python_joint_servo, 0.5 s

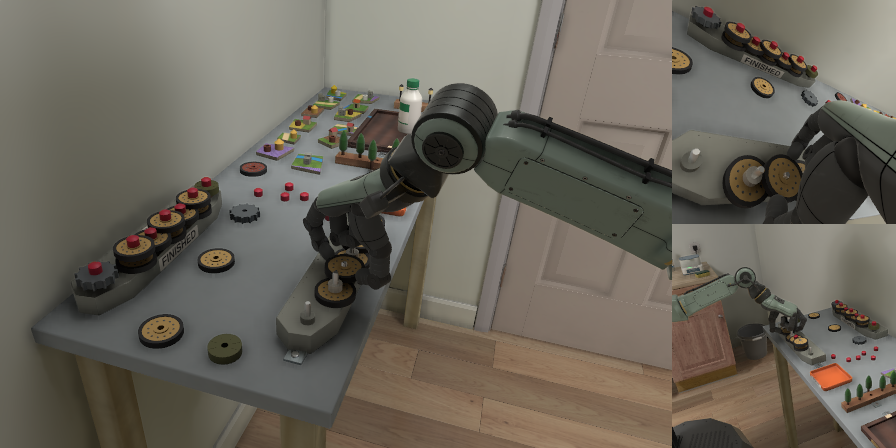R joints -14 -8 112 -16 -71 26, 516 69 779, 0 0 -100, 98 -20 0, 30, tips 22 23 130, 22 90 131, 8 54 76, -14 51 67. Torso joints 654. Base. Camera 185 562 1198, 50 -70 -51, -80 -59 3
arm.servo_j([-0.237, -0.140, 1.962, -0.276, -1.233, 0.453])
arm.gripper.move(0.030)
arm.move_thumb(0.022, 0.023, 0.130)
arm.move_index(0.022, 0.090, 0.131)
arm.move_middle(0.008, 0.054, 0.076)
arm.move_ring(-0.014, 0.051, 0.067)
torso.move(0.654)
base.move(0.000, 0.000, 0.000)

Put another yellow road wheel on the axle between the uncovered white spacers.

arm.servo_j([-0.237, -0.142, 1.956, -0.276, -1.226, 0.455])
arm.gripper.move(0.033)
arm.move_thumb(0.020, 0.021, 0.134)
arm.move_index(0.022, 0.091, 0.132)
